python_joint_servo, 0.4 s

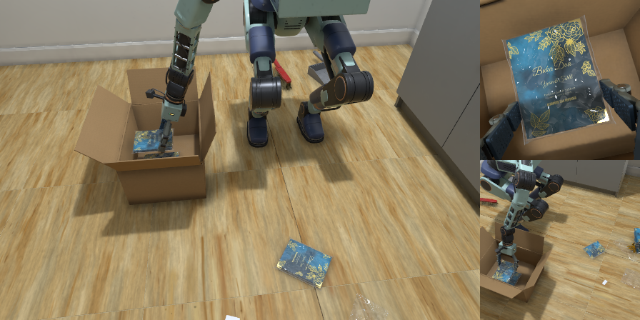R joints 58 98 -26 85 -30 -24 -111, 88 -512 144, -1 -37 -93, -100 -1 1, 110. Torso joints 24. Camera 1048 -328 951, -71 8 -70, 11 99 0
arm.servo_j([1.013, 1.702, -0.451, 1.479, -0.523, -0.415, -1.945])
arm.gripper.move(0.110)
torso.move(0.024)

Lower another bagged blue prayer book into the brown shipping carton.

arm.servo_j([1.075, 1.935, -0.428, 1.157, -0.488, -0.319, -1.939])
arm.gripper.move(0.099)
